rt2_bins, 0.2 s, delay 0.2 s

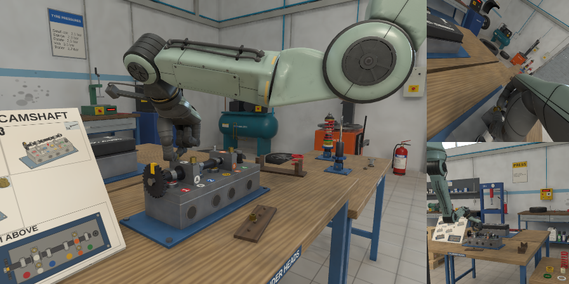R 601 219 985, 5 -6 -100, 62 -78 8, 4, tips 22 39 127, 24 71 131, 8 54 76, -13 52 67. Camera 11 483 1138, 84 -52 -17, -53 -85 -1

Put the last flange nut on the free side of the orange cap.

0 128 128 131 128 128 129 226 128 130 128 128 128 128 128 128 131 128 127 131
